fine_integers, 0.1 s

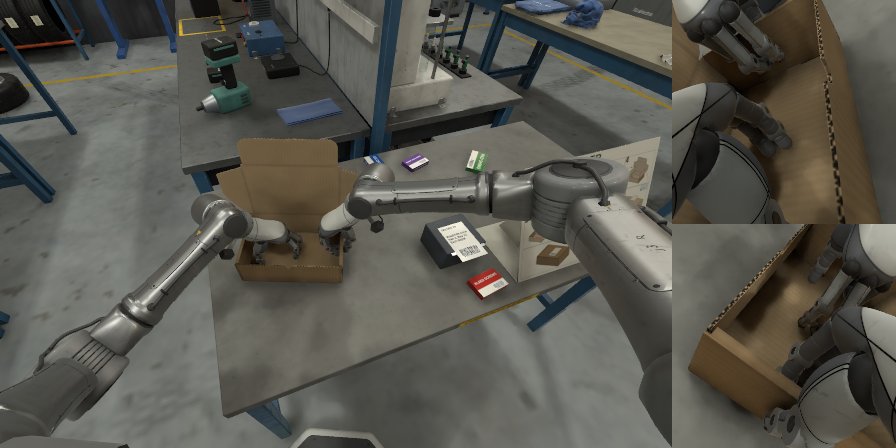R 606 20 42, 2 -17 -99, -6 98 -17, 5, tips 17 39 133, 25 61 135, 6 60 133, -11 47 60. L 585 188 18, 1 -1 -100, -40 92 -1, 74, tips 11 -6 134, 26 -94 136, 7 -98 135, -11 -44 70. Base. Head 3 49. Camera 132 5 697, 65 4 -76, 6 -100 0
60621,2036,4202,-956,31144,-2664,533,1671,3894,13333,2511,6100,13502,597,5996,13254,-1084,4665,6029,58499,18814,1842,-6406,30693,-146,7362,1132,-635,13413,2578,-9441,13586,650,-9792,13524,-1069,-4361,7028,0,0,0,590,8577

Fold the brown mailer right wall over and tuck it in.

60719,2080,5003,-973,31255,-2543,0,1171,4794,13033,2511,6000,13402,579,5551,13071,-1083,4644,6026,58344,18861,975,-6373,30739,-397,5716,1133,-1549,13424,2493,-9089,13613,647,-9309,13536,-1069,-4362,6728,1,-1,0,581,8577
